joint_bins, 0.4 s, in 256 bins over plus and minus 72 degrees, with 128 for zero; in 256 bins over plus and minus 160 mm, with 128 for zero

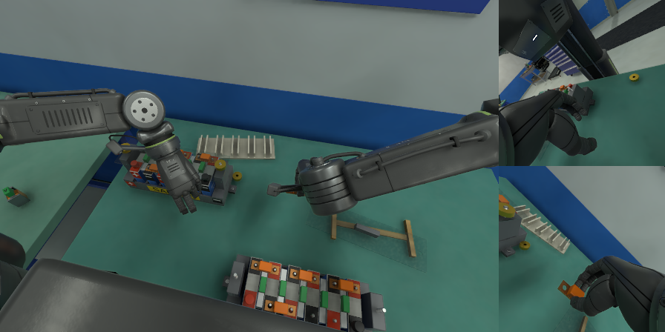R joints 103 24 -123 133 43 -76 119, 407 -45 1001, 0 0 -100, 100 4 0, 13, tips 13 26 104, 19 52 105, 5 52 105, -8 36 47, -18 35 43. L joints 86 69 -101 124 119 -75 -88, 314 206 1016, 0 -1 -100, 71 70 -1, 38, tips 12 -14 104, 20 -65 105, 5 -64 106, -8 -34 55, -18 -32 50. Torso joints 808. Base. Head 12 55. Camera 124 17 1467, 56 12 -82, 21 -98 0

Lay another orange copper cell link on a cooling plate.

129 126 127 128 129 127 131 1 128 128 128 128 128 128 128 128 128 128 128 128 128 128 128 128 128 128 128 128 128 128 119 128 128 128 128 128 128 128 128 128 128 128 128 128 128 128 128 128 128 128 128 128
